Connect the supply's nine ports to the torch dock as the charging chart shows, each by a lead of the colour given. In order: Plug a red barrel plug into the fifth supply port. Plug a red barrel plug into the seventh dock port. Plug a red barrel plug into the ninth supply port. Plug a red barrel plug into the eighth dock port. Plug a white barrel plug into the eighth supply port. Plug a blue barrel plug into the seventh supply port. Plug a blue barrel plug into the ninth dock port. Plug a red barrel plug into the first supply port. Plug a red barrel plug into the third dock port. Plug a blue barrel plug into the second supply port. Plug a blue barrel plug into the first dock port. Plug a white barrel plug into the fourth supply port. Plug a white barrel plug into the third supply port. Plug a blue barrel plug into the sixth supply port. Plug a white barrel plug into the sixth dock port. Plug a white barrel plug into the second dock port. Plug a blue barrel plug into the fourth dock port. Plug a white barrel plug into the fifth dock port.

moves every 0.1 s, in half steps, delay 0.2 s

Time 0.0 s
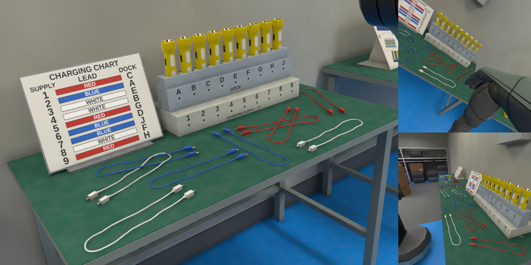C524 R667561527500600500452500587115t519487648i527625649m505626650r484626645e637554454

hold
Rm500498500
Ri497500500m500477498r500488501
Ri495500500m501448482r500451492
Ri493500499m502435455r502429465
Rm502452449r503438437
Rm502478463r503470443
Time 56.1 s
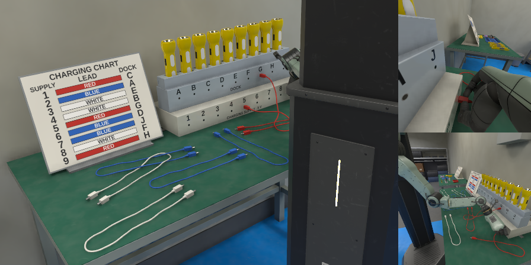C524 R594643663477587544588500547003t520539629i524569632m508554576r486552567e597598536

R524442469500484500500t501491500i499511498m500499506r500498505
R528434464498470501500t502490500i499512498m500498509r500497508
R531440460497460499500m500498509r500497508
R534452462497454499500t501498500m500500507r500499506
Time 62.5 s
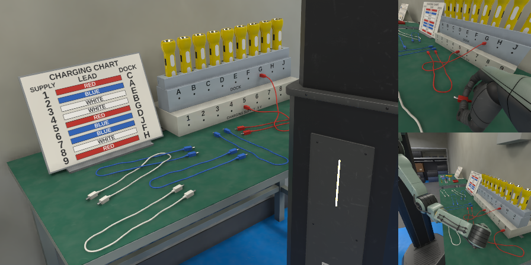C524 R616641620479591464414500552000t523540628i526567630m508553576r486551567e630585548

R478442518499552503500t502517491i503485491m500501500
R471446520501560502500t502518490i501483489
R466450524500566500500t502520489
R461458528500570500500i503482488
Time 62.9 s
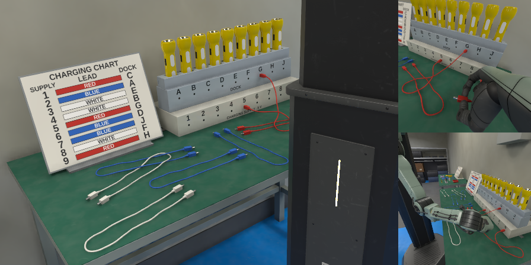C524 R612627623467591473437500578001t523541628i527567630m508554575r486552567e628593539

R460468532501572502500
R458476533501572502500
R458482533500570500500
R458486533502568499500
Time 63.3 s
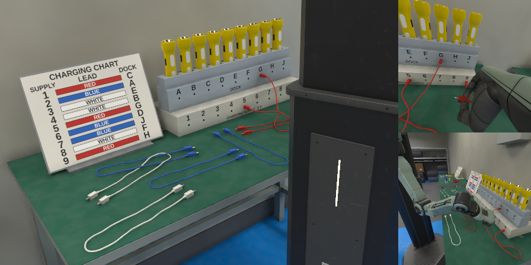C524 R603619631458591494486501599001t522540628i525567631m508554575r486552567e620602529

R458490533502564499500
R457496535500562500500
R456498540502562499500
R453502543501562497500
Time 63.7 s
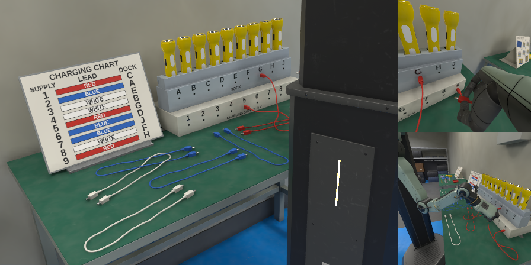C524 R594616639460591514536501593001t522540628i525567631m508554575r486552567e610605524

R450510546499562498500
R449514550499558498500
R452518552499550498500
R459520547501536497500
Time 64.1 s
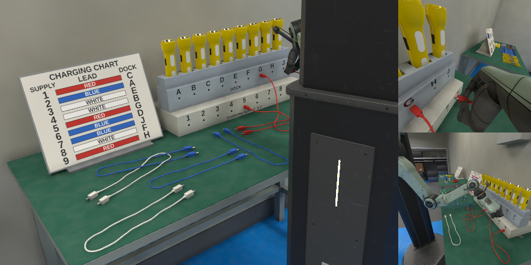C524 R586616648469590529570501571001t522540628i525567631m508554575r486552567e599602530

R468518536501518497500
R480514523
R493506511
Rt505519490i504483489
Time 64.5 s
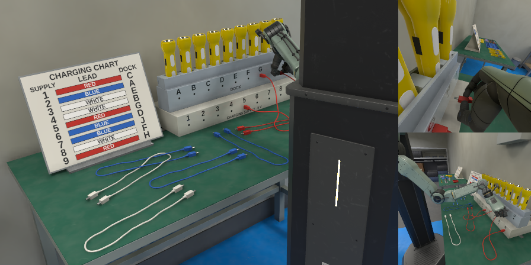C524 R577620658479591537587500549001t522540628i525567631m508554575r486552567e589594539

Rt504515492i502487492m500500499
Rt504511495i502491495r500501499
R500500500t503509496i502493496
hold
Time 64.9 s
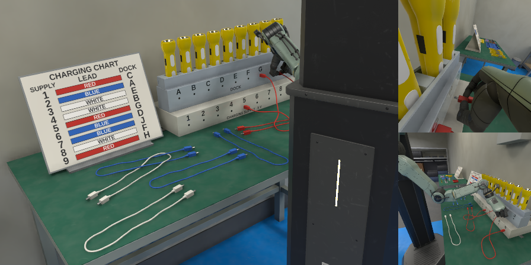C524 R576621660479591537587500549001t523540628i524567631m508554575r486552567e588593540

Rm500500501r500500501
hold
R498498501
R497498503495498497500
